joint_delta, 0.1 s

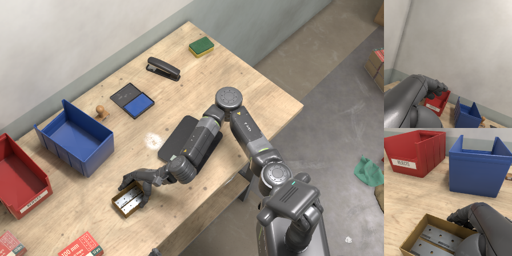R joints 91 71 -89 132 39 -71 124, 492 -248 28, 38 43 -82, 75 -66 1, 76, tips 16 3 125, 21 99 126, 4 90 125, -12 89 122, -28 91 108. L joints 79 33 -8 129 79 -84 85, 361 80 381, 5 -91 -40, -93 10 -35, 96, tips 15 12 123, 21 -106 124, 4 -106 125, -13 -107 122, -28 -104 102. Torso joints 225. Camera 416 430 1494, -8 -55 -83, -100 3 7

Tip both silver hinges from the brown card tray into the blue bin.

R500500500500501500500501t500498500i500502499m500502500r500502500l500502500
